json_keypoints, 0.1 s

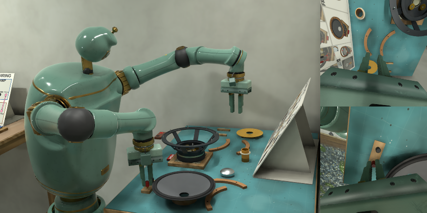R 414 -151 33, 0 0 -100, 86 51 0, 12. L 622 283 164, 0 0 -100, -98 18 0, 22. Base. Camera 939 -1210 616, -38 88 -27, 92 38 -7
{"right": {"points": [414.2, -151.5, 153.5, 400.9, -159.1, 33.4, 428.0, -143.0, 33.5]}, "left": {"points": [622.4, 283.6, 284.5, 601.2, 287.2, 164.5, 642.9, 279.4, 164.4]}, "base": [0.0, 0.0, 0.000]}

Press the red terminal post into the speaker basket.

{"right": {"points": [413.7, -151.3, 194.1, 405.4, -156.0, 74.1, 422.6, -145.8, 74.2]}, "left": {"points": [622.0, 283.8, 284.8, 600.9, 287.4, 164.8, 642.6, 279.6, 164.7]}}
